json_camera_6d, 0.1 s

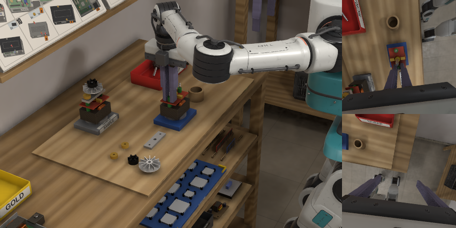R 302 -309 1863, 3 84 54, 46 -49 74, 128. L -4 -51 1662, 3 84 54, 87 25 -43, 12. Base. Camera 955, -3 -84 -54
{"right": {"position": [0.302, -0.309, 1.863], "rotation": [-0.885, -0.230, 0.404, 0.464, -0.487, 0.740], "gripper": 0.128}, "left": {"position": [-0.004, -0.051, 1.662], "rotation": [0.497, -0.477, 0.725, 0.868, 0.246, -0.432], "gripper": 0.012}, "base": [0.000, 0.000, 0.000]}

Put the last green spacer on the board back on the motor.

{"right": {"position": [0.302, -0.309, 1.863], "rotation": [-0.885, -0.230, 0.404, 0.464, -0.487, 0.740], "gripper": 0.128}, "left": {"position": [-0.004, -0.051, 1.662], "rotation": [0.497, -0.477, 0.725, 0.868, 0.247, -0.431], "gripper": 0.026}, "base": [0.000, 0.000, 0.000]}
